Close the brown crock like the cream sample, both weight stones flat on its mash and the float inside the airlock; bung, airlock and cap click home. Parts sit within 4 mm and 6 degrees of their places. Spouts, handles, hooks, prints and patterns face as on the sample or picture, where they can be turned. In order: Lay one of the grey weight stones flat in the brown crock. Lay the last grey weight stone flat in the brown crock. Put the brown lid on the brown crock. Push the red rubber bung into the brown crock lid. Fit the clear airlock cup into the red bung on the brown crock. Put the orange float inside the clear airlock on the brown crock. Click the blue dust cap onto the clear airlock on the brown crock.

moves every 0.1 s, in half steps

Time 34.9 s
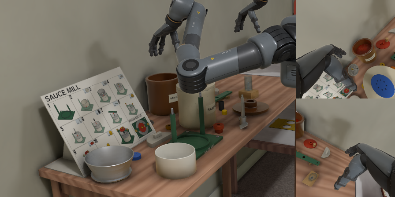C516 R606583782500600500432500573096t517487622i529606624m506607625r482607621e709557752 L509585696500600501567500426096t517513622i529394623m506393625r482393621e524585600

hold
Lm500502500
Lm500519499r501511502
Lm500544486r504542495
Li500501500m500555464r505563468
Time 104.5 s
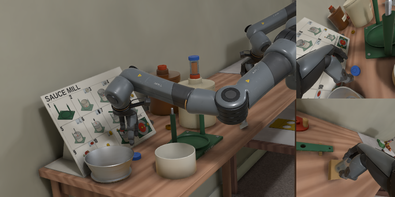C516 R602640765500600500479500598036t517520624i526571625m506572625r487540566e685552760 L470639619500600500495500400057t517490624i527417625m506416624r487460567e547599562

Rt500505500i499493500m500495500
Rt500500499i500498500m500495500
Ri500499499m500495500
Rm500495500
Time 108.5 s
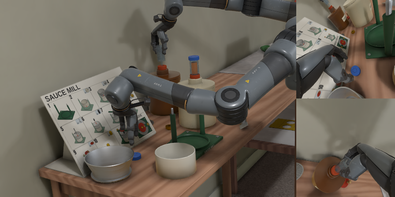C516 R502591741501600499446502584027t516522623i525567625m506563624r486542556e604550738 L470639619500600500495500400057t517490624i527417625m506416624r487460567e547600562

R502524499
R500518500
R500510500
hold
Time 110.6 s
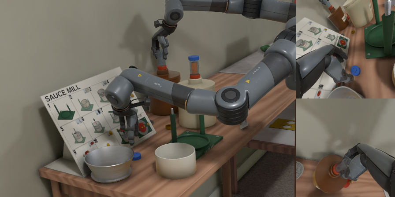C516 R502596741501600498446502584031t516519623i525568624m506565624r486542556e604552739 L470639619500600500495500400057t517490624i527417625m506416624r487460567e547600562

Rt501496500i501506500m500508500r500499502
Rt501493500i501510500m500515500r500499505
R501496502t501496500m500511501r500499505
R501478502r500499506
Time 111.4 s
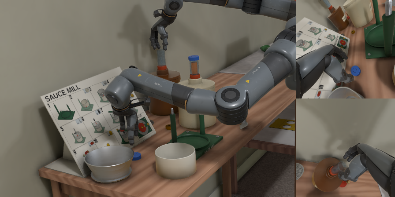C516 R503584740501600498446502584047t517515623i526579624m506578625r487540566e604547737 L470639619500600500495500400057t517490624i527417625m506416624r487460567e547600562

R556476469501472502500t501512499i500495500m500495499r500500499
R580510461501464502500t500501500i500499500m500499500r500500501
R590534455500458500500t500507499i500495500m500495499r500500499
R587560455500460500500t499496500i500501500m500500501r500500501
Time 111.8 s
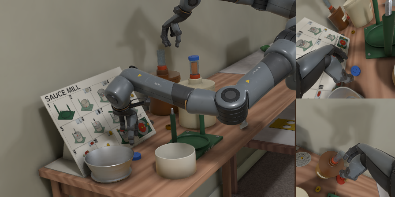C516 R518584733500600500426500567037t517522623i526575625m506575624r487540566e619546751 L470639619500600500495500400057t517490624i527417625m506416624r487460567e547600562

R578578455500462500500i500501500m500501500
R574590456499462498500
R572594457499464498500m500501500
R568600461500468500500 L502500499
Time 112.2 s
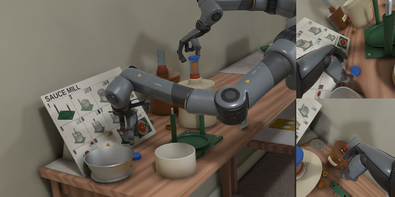C516 R534602724500600500411500545041t516519623i526576625m506576624r487540567e633553760 L470639619500600500495500400057t517490624i527417625m506416624r487460567e547600562

R559604467500472500500
R540606478499480498500
R520602490499490498500
R506580494
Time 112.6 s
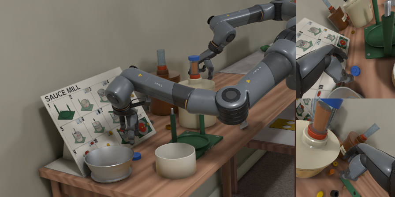C516 R543624719500600501405500531041t516519623i526576625m506576625r487540567e639562763 L470639619500600500495500400057t517490624i527417625m506416624r487460567e547600562

R501554497
R500526500
R503506501 L500500500
hold
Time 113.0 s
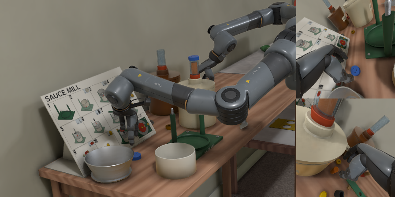C516 R543631719500600500405500530041t516519623i526576625m506576625r487540567e638565763 L470639619500600500495500400057t517490624i527417625m506416624r487460567e547600562

R501500502
hold
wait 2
R497522499
R495546499
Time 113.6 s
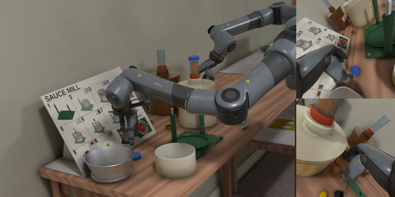C516 R543633719500600501405500531041t516519623i526576625m506576625r487540567e638566763 L470639619500600500495500400057t517490624i527417625m506416624r487460567e547600562

R496564498
R497564499
R500554500
R500534500
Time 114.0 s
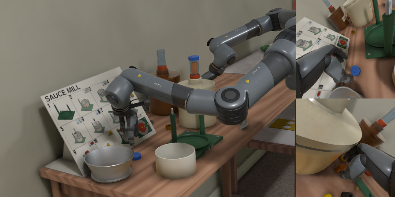C516 R543646718500600500405500530041t516519623i526576625m506576625r487540567e636572762 L470639619500600500495500400057t517490624i527417625m506416624r487460567e547600562

R500518500
hold
hold
hold
Rt501504500i500495500m500495500
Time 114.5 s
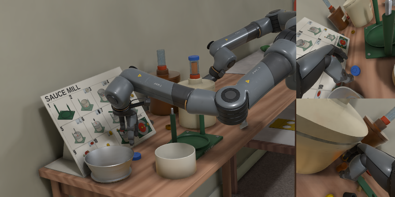C516 R543648718500600500405500531041t516519623i526576625m506575625r487540567e636573762 L470639619500600500495500400057t517490624i527417625m506416624r487460567e547600562

R500502500
Rt500504500i500495500m500495500
Rt500503500i500495500m500495500
Rt500503500i500495500m500495500
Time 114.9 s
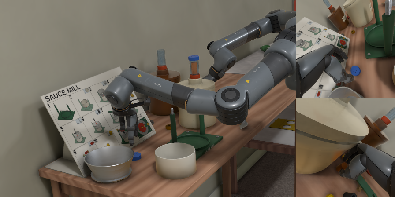C516 R542649718500600500405500531029t517523623i525569625m506568625r487540567e635573762 L470639619500600500495500400057t517490624i527417625m506416624r487460567e547600562

Ri500495500m500495500
Rt500503500i500495500m500495500
Rt500503500i500495500m500495500
Rt500503500i500495500m500495500
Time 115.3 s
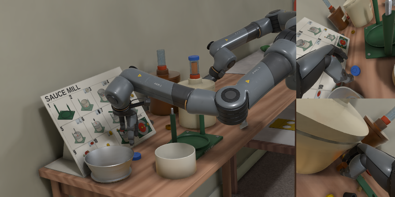C516 R542649718500600500405500531020t517526623i525563625m506562625r487540567e635573762 L470639619500600500495500400057t517490624i527417625m506416624r487460567e547600562

Rt500504500i500495500m500495500
Rt500499500i500501500m500495500
R501496502i500501500m500495500
R501478502t500503499i500497499m500499499
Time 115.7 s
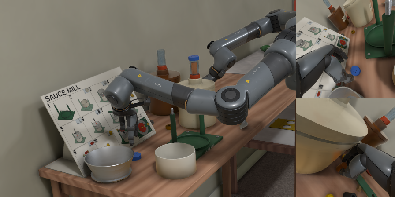C516 R543648719500600500405500531019t517524623i525563625m506557625r487540567e636573762 L470639619500600500495500400057t517490624i527417625m506416624r487460567e547600562

R500454500t501510498i499494498m500498498r500500498
R502424499r500500497
R499398498t501510499i500495499m500497499
R498384501t501511498i499494499m500496499r500500497
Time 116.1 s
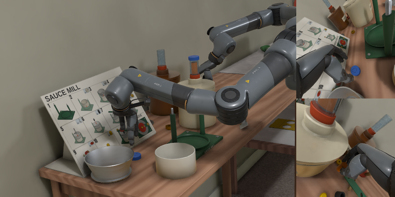C516 R542630719500600500405500531016t517527623i525562625m506558625r487540564e638566763 L470639619500600500495500400057t517490624i527417625m506416624r487460567e547600562

R493382504t501512497i499493498m500496498r500500497
R481386511500504500500t501512497i499492498m500495498r500500497
R463392520500510500500t501513496i499491497m500494497r500500497
R448400529500514500500t501513497r500500497
